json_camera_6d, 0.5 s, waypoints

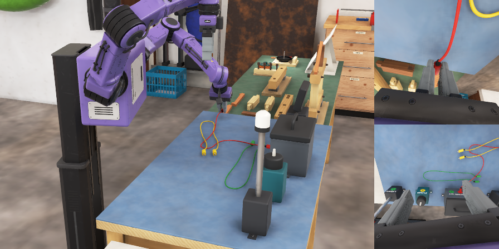R 67 -230 1529, 0 93 36, 11 -36 93, 94. L 164 -73 2206, 14 69 71, -95 -11 28, 13. Base. Camera 1610, 0 -93 -36
{"right": {"position": [0.067, -0.230, 1.529], "rotation": [-0.994, -0.040, 0.102, 0.110, -0.356, 0.928], "gripper": 0.094}, "left": {"position": [0.164, -0.073, 2.206], "rotation": [-0.271, 0.717, -0.642, -0.953, -0.106, 0.284], "gripper": 0.013}, "base": [0.000, 0.000, 0.000]}

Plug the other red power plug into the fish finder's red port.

{"right": {"position": [0.067, -0.231, 1.529], "rotation": [-0.994, -0.040, 0.103, 0.110, -0.356, 0.928], "gripper": 0.094}, "left": {"position": [0.229, -0.087, 2.139], "rotation": [-0.678, 0.624, -0.388, -0.655, -0.273, 0.704], "gripper": 0.000}, "base": [0.000, 0.000, -0.001]}
